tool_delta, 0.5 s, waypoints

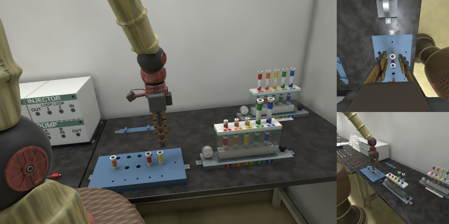R -58 414 668, 1 100 1, 7 1 -100, 35. Base. Camera 1352, -4 43 90, 100 9 0

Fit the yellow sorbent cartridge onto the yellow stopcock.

R487500524500499500500 B500500500
